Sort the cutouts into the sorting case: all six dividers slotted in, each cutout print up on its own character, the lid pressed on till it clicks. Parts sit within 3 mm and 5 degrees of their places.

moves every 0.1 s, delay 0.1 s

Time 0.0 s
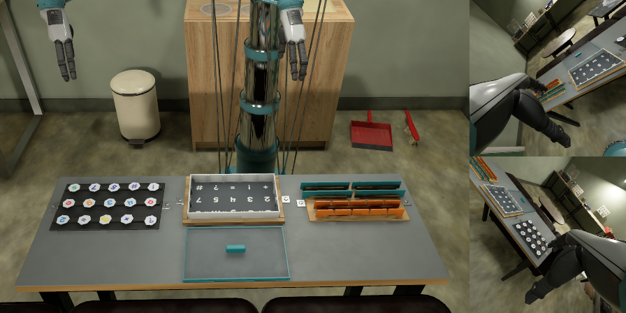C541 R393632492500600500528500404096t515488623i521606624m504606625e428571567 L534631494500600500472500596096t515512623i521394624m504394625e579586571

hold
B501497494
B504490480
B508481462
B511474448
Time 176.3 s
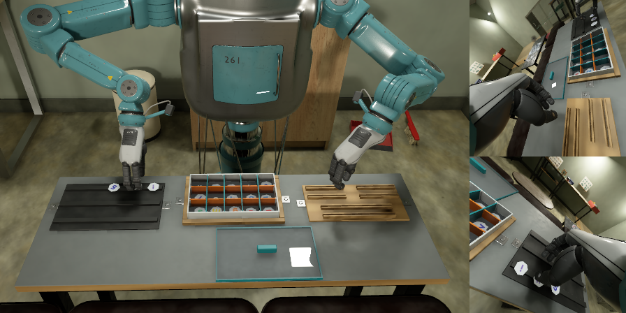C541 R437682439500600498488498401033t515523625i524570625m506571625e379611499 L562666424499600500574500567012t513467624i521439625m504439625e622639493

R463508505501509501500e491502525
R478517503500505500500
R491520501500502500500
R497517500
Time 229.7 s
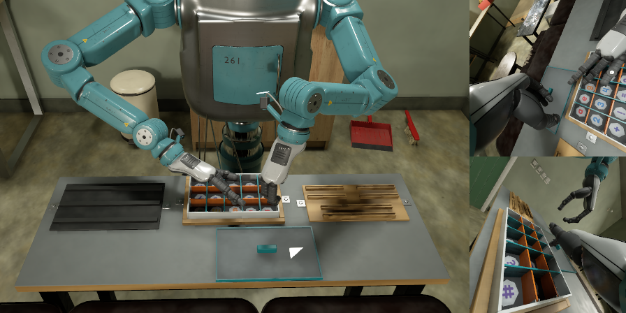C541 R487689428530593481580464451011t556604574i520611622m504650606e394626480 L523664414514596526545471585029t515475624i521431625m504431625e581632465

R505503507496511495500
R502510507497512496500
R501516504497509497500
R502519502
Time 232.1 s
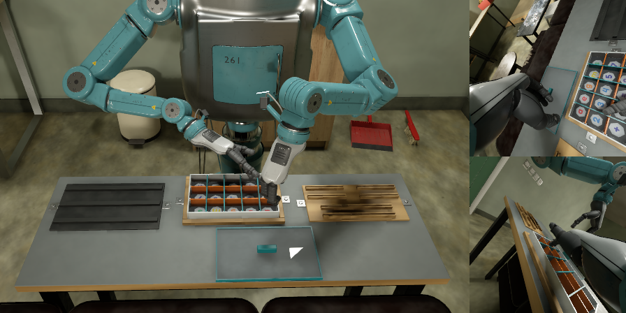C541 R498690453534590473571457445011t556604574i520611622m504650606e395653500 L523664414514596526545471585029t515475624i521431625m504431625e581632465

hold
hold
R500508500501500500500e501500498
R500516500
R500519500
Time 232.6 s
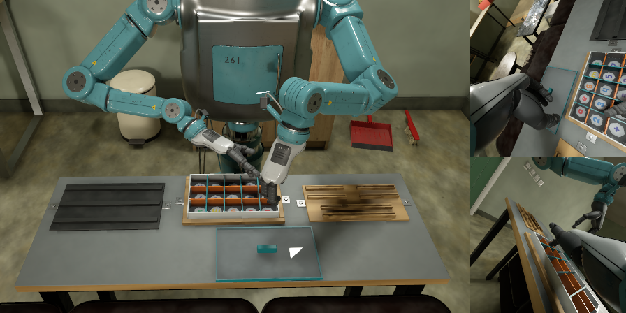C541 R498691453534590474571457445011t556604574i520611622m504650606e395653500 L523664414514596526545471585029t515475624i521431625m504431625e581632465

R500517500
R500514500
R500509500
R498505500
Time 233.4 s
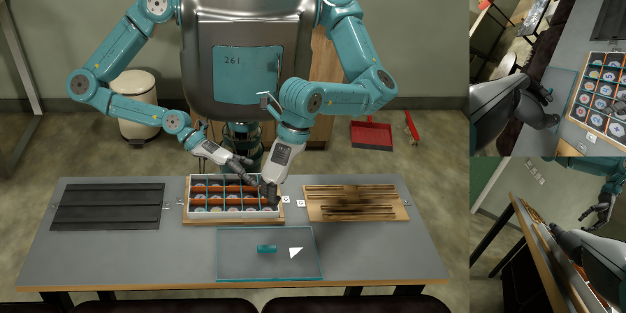C541 R498699453534590474571457444011t556604574i520611622m504650606e396656502 L523664414514596526545471585029t515475624i521431625m504431625e581632465

R499479498500499500500
R495480488500496501500
R491485476500493501500
R487493464501489500500
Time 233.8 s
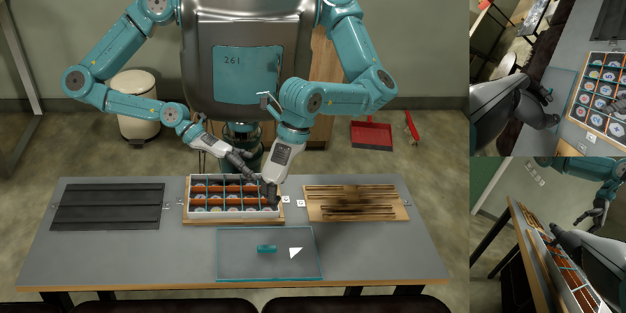C541 R497692451534591475573458446011t556604574i520611622m504650606e394651498 L523664414514596526545471585029t515475624i521431625m504431625e581632465

R485499458501487499500
R485499461500489499500
R488499468500492499500
R490500473500493500500
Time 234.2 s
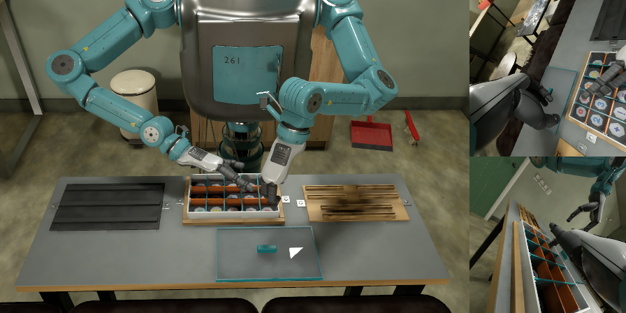C541 R491691436538591481581458459011t556604574i520611622m504650606e393633484 L523664414514596526544471585029t515475624i521431625m504431625e581632465

R490500475500494501500
R491500481500495501500
R495500491
hold
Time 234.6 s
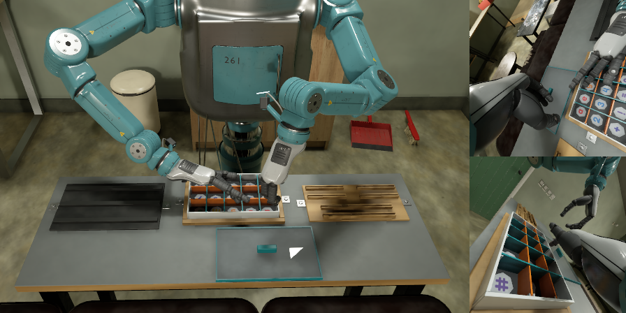C541 R488690426540590484584457466011t556604574i520611622m504650606e401613471 L523664414514596526544471585029t515475624i521431625m504431625e581632465

hold
hold
R500502496500493499500e511494492
R500502492499486497500
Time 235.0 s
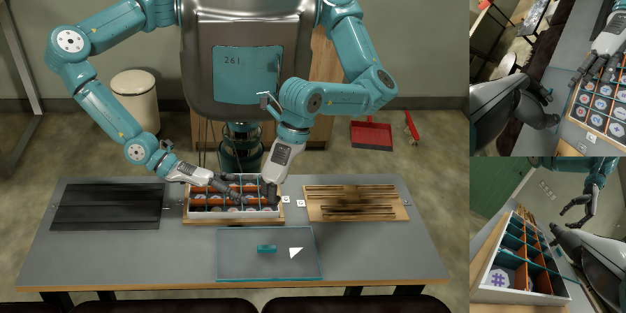C541 R487690426540590485584457467011t556604574i520611622m504650606e402612470 L523664414514596526545471585029t515475624i521431625m504431625e581632465

R500503491499483497500
R499505492500484497500e523504487
R499511494500488498500e515516493
R500519496500493499500e510522497
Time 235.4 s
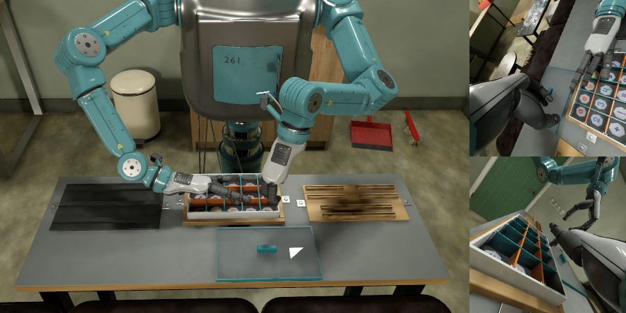C541 R487692422547588494587453488011t556604574i520611622m504650606e411610464 L523663414514596526544471585029t515475624i521431625m504431625e581632465

R500520498e504523500
R500517499e501518502
R499513500e499514503
R500509501500501500500e497511504
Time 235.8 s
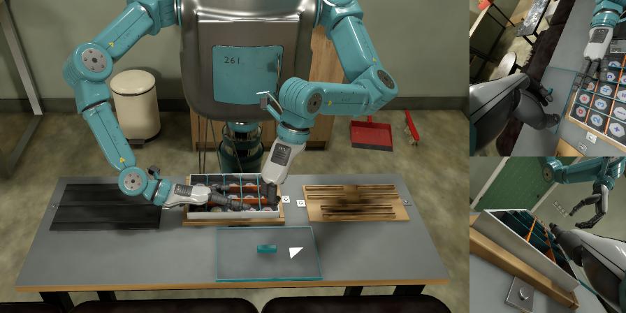C541 R487700422547588496588453491011t556604574i520611622m504650606e414619464 L523664414514596526545471585029t515475624i521431625m504431625e581632465

R498505503500507500500e486508509
R497502505500512500500e477506514
R498501509500515500500e474507517
R501501510499515500500i500499501
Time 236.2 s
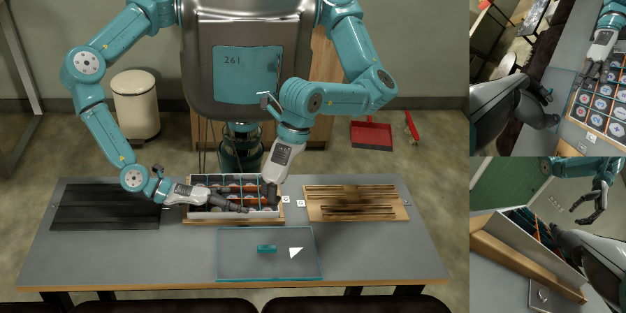C541 R487701423547588491586452481012t556604574i520613621m504650606e409623467 L523664414514596526545471585029t515475624i521431625m504431625e581632465

R502501509500515500500
R502500505500514500500
R501498503500509500500
R500494501
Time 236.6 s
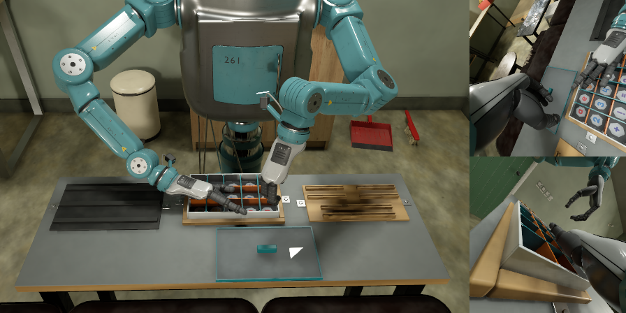C541 R488701425544588481580453464013t556604574i520614621m504650606e400628475 L523664414514596526545471585029t515475624i521431625m504431625e581632465

R500486500i500499500
R501479502
R504480511
R508484521
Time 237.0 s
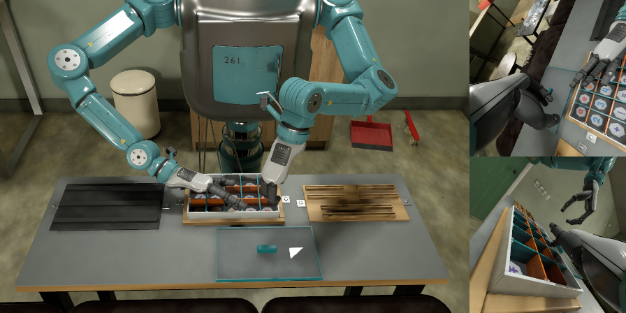C541 R488694426543588480580453463010t556604574i520609623m504650606e398627477 L523664414514596526545471585029t515475624i521431625m504431625e581632465

R514492532
R516498540
R515501539
R513501534
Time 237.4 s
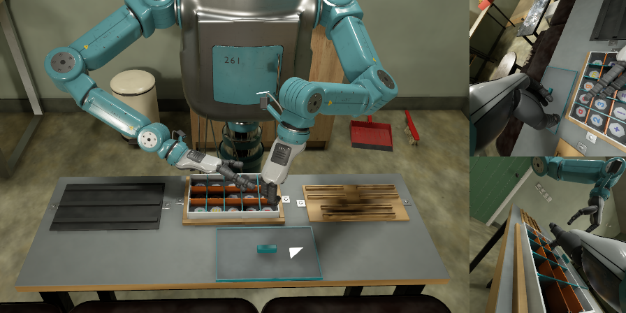C541 R493692440543588481580453463010t556604574i519609623m504650606e393632484 L523664414514596526545471585029t515475624i521431625m504431625e581632465

R510501526
R508500519500500500500
R505500511
hold
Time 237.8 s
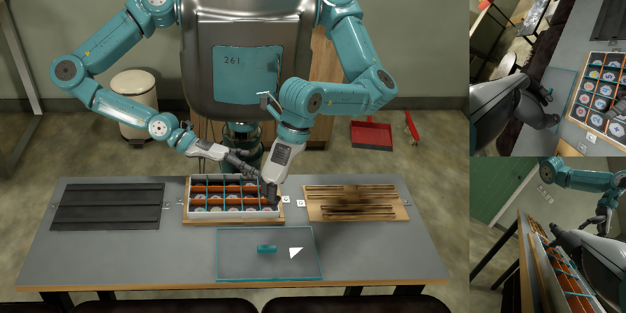C541 R497692450543588480580453463010t556604574i519609623m504651606e392641491 L523664414514596526545471585029t515475624i521431625m504431625e581632465

hold
hold
R500505500501500503500
R500511500503500506500
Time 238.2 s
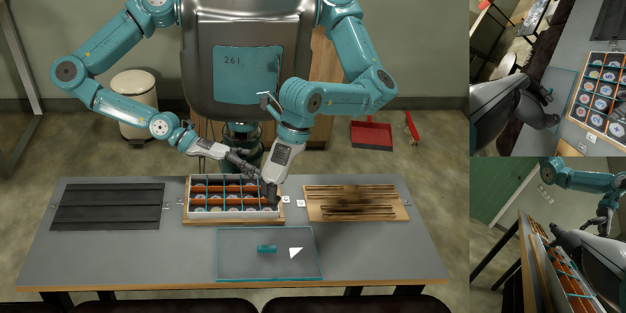C541 R497692451543588481580453463010t556604574i519609623m504651606e392642492 L523664414514596526545471585029t515475624i521431625m504431625e581632465

R500512501504500507500
R499511501503500507500
R499510500
R500508500
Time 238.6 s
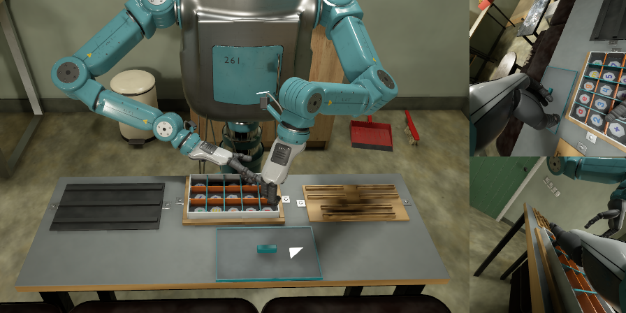C541 R497697451534593484584462462010t556604574i519609623m504651606e394641488 L523664414514596526544471585029t515475624i521431625m504431625e581632465

R498505500
R497501500i500503499
R497498500i500502499
R499492500
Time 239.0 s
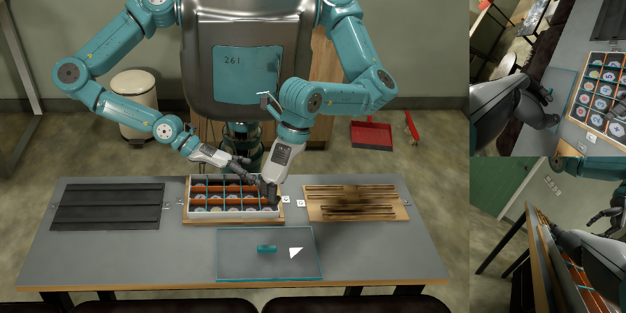C541 R496698451534593485584463461011t556604574i519611622m504651606e394641488 L523664414514596526545471585029t515475624i521431625m504431625e581632465

R500483499
R499476496
R494479482500502500500
R489487467500504500500
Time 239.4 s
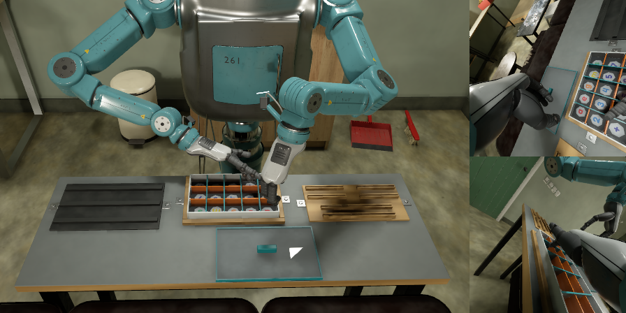C541 R496691450534593484584463461010t556604574i519609623m504651606e393637487 L523664414514596526545471585029t515475624i521431625m504431625e581632465

R486495458501505500500
R486499457500506500500
R488500464500505500500
R491501474500503500500
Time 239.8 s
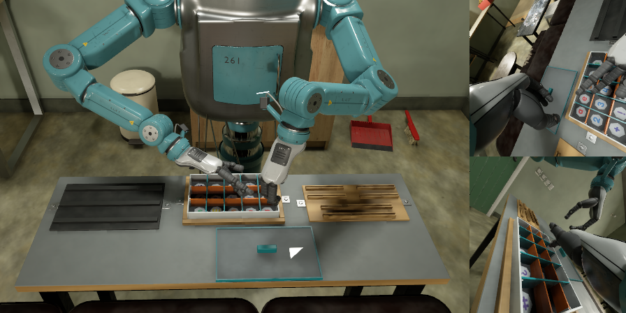C541 R490689433532593482581463455010t556604574i519609623m504651606e393630482 L523664414514596526544471585029t515475624i521431625m504431625e581632465

R495500485
hold
R500500500500501500500
hold
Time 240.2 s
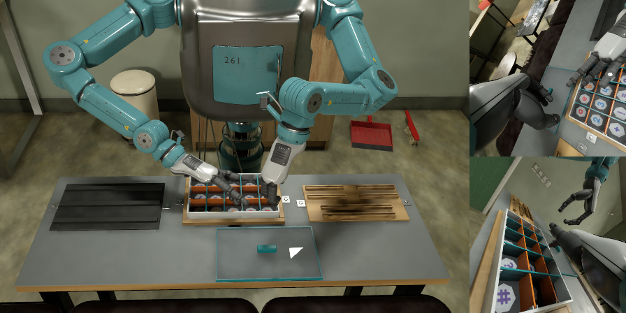C541 R488689428532593482580463453010t556604574i519609623m504651606e395626479 L523664414514596526545471585029t515475624i521431625m504431625e581632465

hold
hold
R500509500
R500517501500500501500
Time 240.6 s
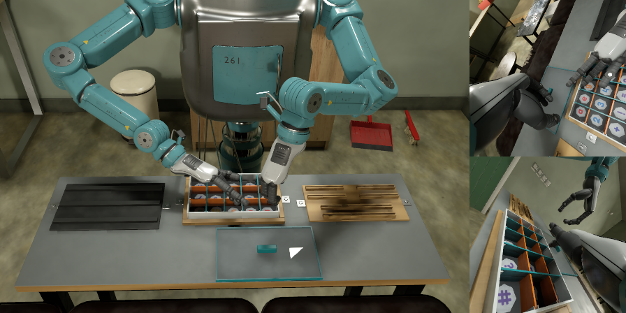C541 R488689428532593481580463453010t556604574i519609623m504651606e395627480 L523664414514596526545471585029t515475624i521431625m504431625e581632465

R500519501
R500517500
R500513500
R501510501500501500500
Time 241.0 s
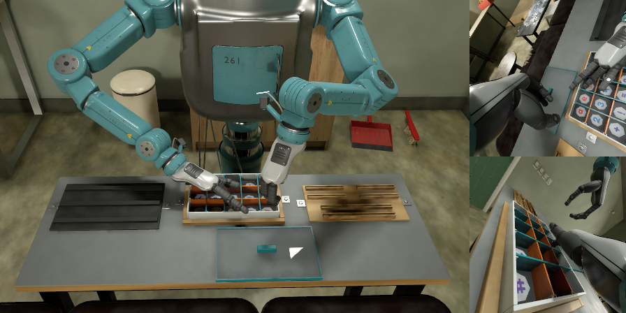C541 R488697428531593482580464453010t556604574i519609623m504651605e396631480 L523664414514596526545471585029t515475624i521431625m504431625e581632465

R503505506500506500500
R503502510500513500500
R502501508499518501500
R502500503499518501500
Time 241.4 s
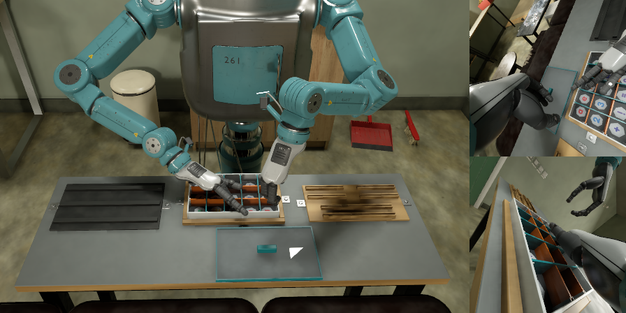C541 R489699430529593478574464444011t556604574i519610622m504651605e396642486 L523664414514596526545471585029t515475624i521431625m504431625e581632465

R501496500500511500500
R500492500500504500500
R500483500
R502477503499499500500e495487494
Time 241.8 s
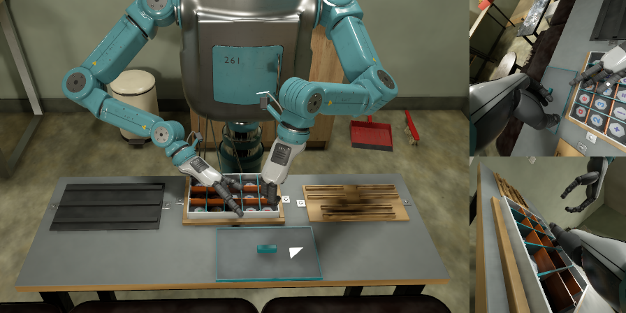C541 R490697431525593474566464434011t556604574i519609623m504651605e397651493 L523664414514596526545471585029t515475624i521431625m504431625e581632465

R506480515500494500500
R510487529500489500500
R513494538500486500500
R514499539500485500500
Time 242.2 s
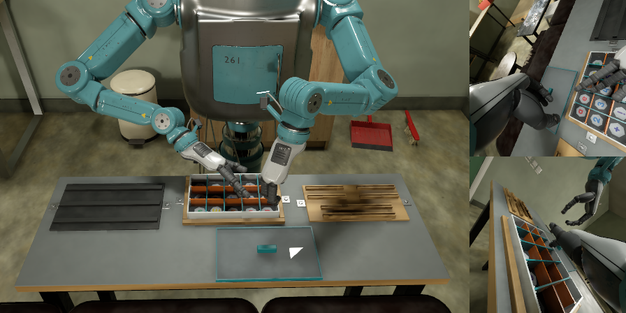C541 R492689439528593476572463442011t556604574i519609623m504651605e395646491 L523664414514596526545471585029t515475624i521431625m504431625e581632465

R512501532501487500500
R509501524501490500500
R505501513
R502500505500498499500
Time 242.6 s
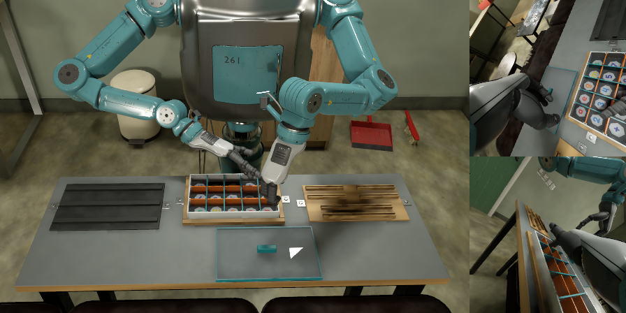C541 R497689451531593482581464454011t556604574i519609623m504651605e393644492 L523664414514596526545471585029t515475624i521431625m504431625e581632465

hold
hold
hold
hold
R500509500
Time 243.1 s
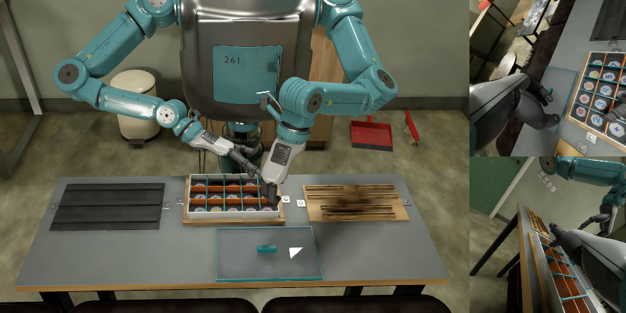C541 R497689452532593482581463455011t556604574i519610623m504651605e393644492 L523664414514596526545471585029t515475624i521431625m504431625e581632465

R500517499
R500520499
R500518499500500499500
R500515500
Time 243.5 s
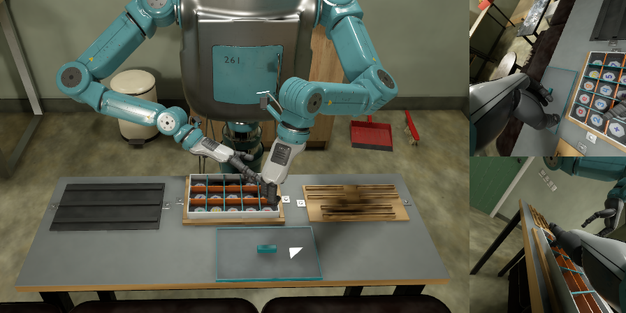C541 R497696451532593482581463455011t556604574i519610622m504651605e394647493 L523664414514596526545471585029t515475624i521431625m504431625e581632465

R500510500
R498505500
R497501500
R497497499
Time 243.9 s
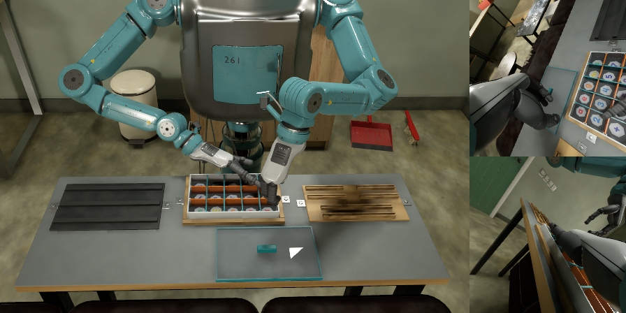C541 R497699451533593482581462455012t556604574i519611622m504651605e395649494 L523664414514596526545471585029t515475624i521431625m504431625e581632465

R499492500
R500485500
R498480499500499500500
R490480492500496500500
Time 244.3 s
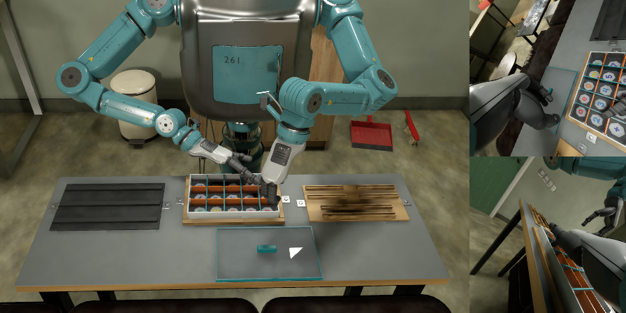C541 R497695451533593482581462455011t556604574i519610622m504651605e394647494 L523664414514596526545471585029t515475624i521431625m504431625e581632465

R483484486500494500500
R483491485500494500500
R487497489500495500500
R489500491501496500500
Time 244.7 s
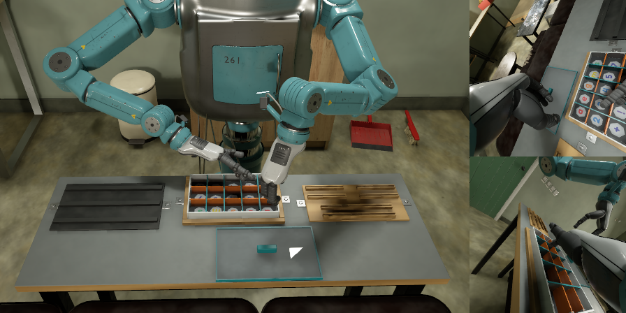C541 R491689447534593484584462462011t556604574i519610622m504651605e390635490 L523664414514596526544471585029t515475624i521431625m504431625e581632465

R490501492501496500500
R490500492500496500500e502473487
R493500492500496500500e507467481
R492500491500497500500e515454473
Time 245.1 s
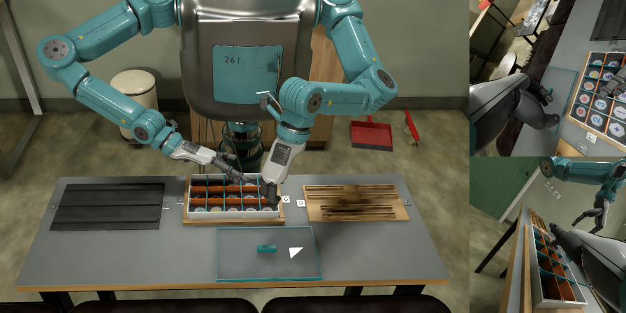C541 R487689443535593486586462467011t556604574i519610622m504651605e390625485 L523663414514596526544471585029t515475624i521431625m504431625e581632465

R485501487500496500500e524443469
R478501483500494501500e525450475
R476501484501492501500e517471486
R479502486501492501500e507490495
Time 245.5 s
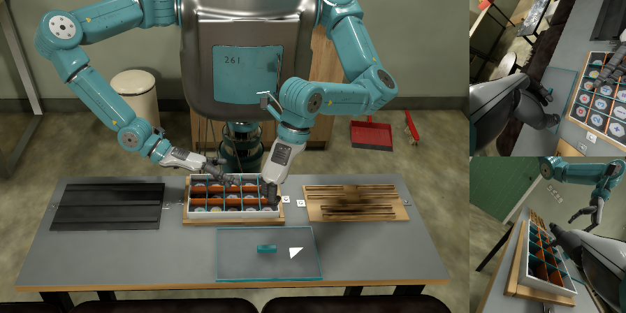C541 R480689437536592488588462473011t556604574i519610622m504651605e397605474 L524664414514596526544471585029t515475624i521431625m504431625e581632465

R484501489501494501500e503498498
R492501495m500502497
hold
hold
